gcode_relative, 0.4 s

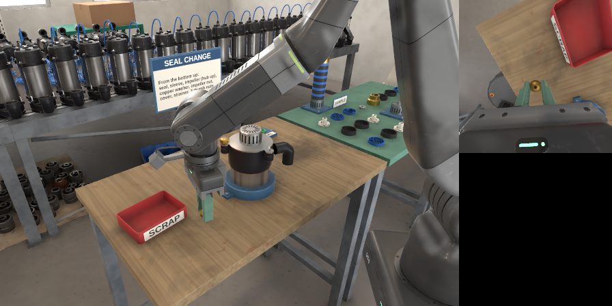R 536 -45 86, 0 0 -100, 52 -85 0, 22. Camera 400 492 534, 13 -86 -49, -99 -15 -1

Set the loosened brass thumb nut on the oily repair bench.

G91 G1 X20.3 Y30.3 Z-51.5 A0.1 B0.3 C-21.3 S0.0
